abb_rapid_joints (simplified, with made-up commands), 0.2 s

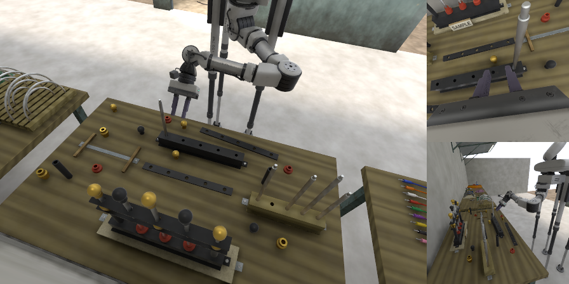R joints -48 84 90 137 138 92 -86, 707 -117 975, 70 -1 -71, -1 -100 0, 33. Torso joints 664. Base. Camera 1247 164 1556, -61 -15 -78, -30 95 5
MoveAbsJ [-48.0,84.4,89.6,136.7,137.9,91.7,-85.5], v10, fine, tool0;
g_MoveTo 32.7;
Set_torso [664.1];
Set_base [0.0,0.0,0.0];

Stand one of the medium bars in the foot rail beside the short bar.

MoveAbsJ [-57.5,84.6,88.0,136.9,135.1,85.8,-78.4], v300, fine, tool0;
Set_base [0.0,0.2,0.0];
